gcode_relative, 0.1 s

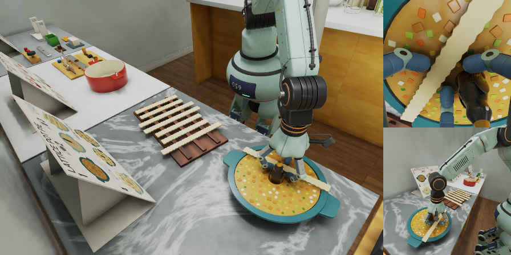R 409 404 54, 0 -1 -100, 99 12 0, 42, tips 0 -30 134, 25 14 132, -25 14 132. Base. Camera 872 581 597, -49 -59 -64, -73 68 -7

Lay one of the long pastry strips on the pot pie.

G91 G1 X1.3 Y0.3 Z-0.3 A0.0 B0.0 C0.0 S44.8
